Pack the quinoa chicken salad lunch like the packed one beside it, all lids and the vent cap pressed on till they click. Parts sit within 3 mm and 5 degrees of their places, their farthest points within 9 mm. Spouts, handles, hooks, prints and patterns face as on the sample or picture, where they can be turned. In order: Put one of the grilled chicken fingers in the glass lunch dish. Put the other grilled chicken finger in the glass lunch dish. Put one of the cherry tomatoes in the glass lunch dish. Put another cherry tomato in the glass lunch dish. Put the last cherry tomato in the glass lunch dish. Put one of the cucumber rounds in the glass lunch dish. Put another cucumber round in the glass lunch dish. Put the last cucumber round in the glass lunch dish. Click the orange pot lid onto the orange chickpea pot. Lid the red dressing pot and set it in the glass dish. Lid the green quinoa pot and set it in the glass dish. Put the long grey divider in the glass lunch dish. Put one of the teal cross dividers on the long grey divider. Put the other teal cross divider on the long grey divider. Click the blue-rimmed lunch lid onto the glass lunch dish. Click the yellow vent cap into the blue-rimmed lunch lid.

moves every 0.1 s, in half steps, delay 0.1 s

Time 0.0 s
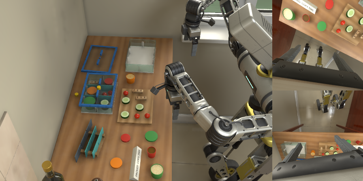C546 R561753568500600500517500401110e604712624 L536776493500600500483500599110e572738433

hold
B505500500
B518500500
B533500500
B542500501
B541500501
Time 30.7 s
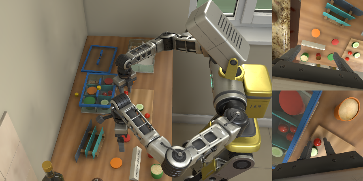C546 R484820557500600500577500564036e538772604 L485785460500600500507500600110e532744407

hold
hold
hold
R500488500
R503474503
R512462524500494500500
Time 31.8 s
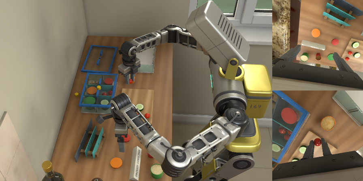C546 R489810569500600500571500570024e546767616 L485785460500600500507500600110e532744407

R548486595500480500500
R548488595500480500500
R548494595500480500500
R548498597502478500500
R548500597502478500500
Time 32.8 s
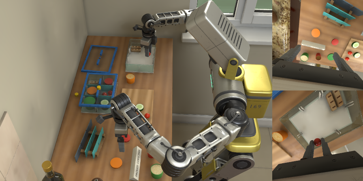C546 R515806620500600500539500592024e585757637 L485785460500600500507500600110e532744407

R506502517
hold
R500500500500500500500
hold
R500502500
R500512500
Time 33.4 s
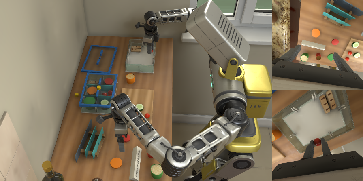C546 R517806625500600500536500593024e588756638 L485785460500600500507500600110e532744407

R501528498
R501548498
R500562500
R500556500
R500540500
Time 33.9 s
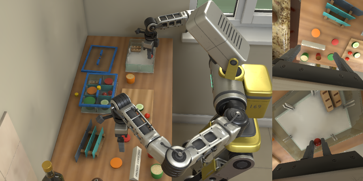C546 R517816625500600500536500593024e588757637 L485785460500600500507500600110e532744407

R500524500
R500512500
R500504500
R500502500498500500504
hold
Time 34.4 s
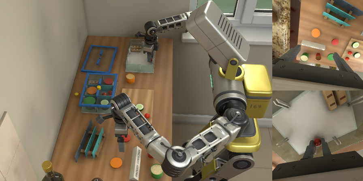C546 R517822625500600500536500593026e588758637 L485785460500600500507500600110e532744407

R500500500500500500500
hold
hold
hold
R500488500
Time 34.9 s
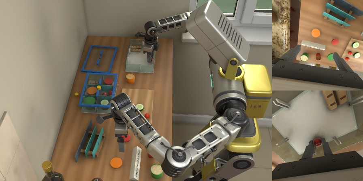C546 R517822625500600500536500593028e588758637 L485785460500600500507500600110e532744407

R500472500
R500446498
R500430490
R496442456500502500500
R492468417500504500500e468502495
